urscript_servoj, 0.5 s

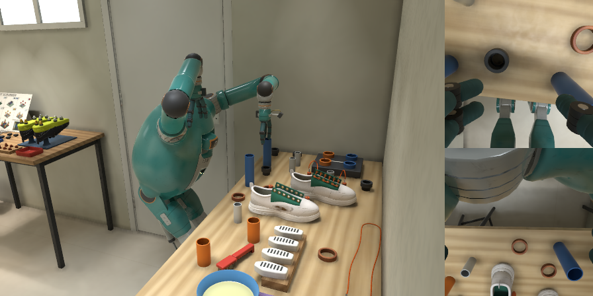R joints 139 85 -41 137 157 -106 12, 181 -201 343, 0 0 -100, 0 100 0, 126, tips 0 -75 146, 12 74 147, -12 74 147. L joints 127 52 -74 109 -70 92 -4, 418 40 202, 0 0 -100, 0 -100 0, 66, tips 0 43 145, 12 -40 146, -12 -40 146. Torso joints 403. Base. Camera 760 -1531 710, -32 89 -32, 95 32 -3
servoj([2.4335, 1.4901, -0.7178, 2.3945, 2.7378, -1.8487, 0.2122]) # right
rq_move(0) # right
set_thumb([0.000, -0.075, 0.146]) # right
set_index([0.012, 0.074, 0.147]) # right
set_middle([-0.012, 0.074, 0.147]) # right
servoj([2.2090, 0.9059, -1.2994, 1.9059, -1.2257, 1.6020, -0.0672]) # left
rq_move(122) # left
set_thumb([0.000, 0.043, 0.145]) # left
set_index([0.012, -0.040, 0.146]) # left
set_middle([-0.012, -0.040, 0.146]) # left
set_torso([0.403])
set_base([0.000, 0.000, 0.0000])

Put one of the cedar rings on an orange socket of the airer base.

servoj([2.4391, 1.4833, -0.7193, 2.3952, 2.7389, -1.8487, 0.2195]) # right
servoj([2.2096, 0.9072, -1.2986, 1.9077, -1.2250, 1.6024, -0.0662]) # left
rq_move(108) # left
set_thumb([0.000, 0.046, 0.145]) # left
set_index([0.012, -0.044, 0.147]) # left
set_middle([-0.012, -0.044, 0.147]) # left
set_base([0.019, -0.040, -0.1078])
